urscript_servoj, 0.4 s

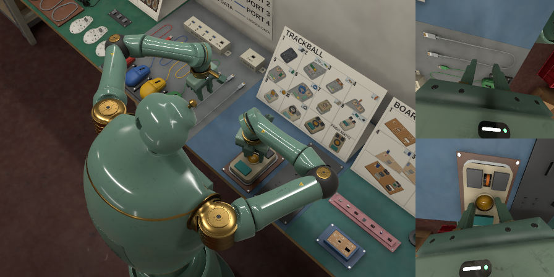R joints 96 23 -95 114 -130 103 39, 411 -47 60, 0 0 -100, 35 -94 0, 45. L joints 93 55 -80 119 126 -117 13, 449 237 117, 0 -1 -100, -100 -2 0, 36. Torso joints 247. Base. Camera -178 -669 1551, 30 45 -84, 74 -67 -9
servoj([1.6800, 0.3970, -1.6569, 1.9891, -2.2646, 1.8007, 0.6759]) # right
rq_move(151) # right
servoj([1.6259, 0.9616, -1.3900, 2.0767, 2.2051, -2.0353, 0.2350]) # left
rq_move(172) # left
set_torso([0.247])
set_base([0.000, 0.000, 0.0000])

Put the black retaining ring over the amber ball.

servoj([1.7005, 0.3976, -1.6445, 1.9937, -2.2463, 1.8159, 0.6700]) # right
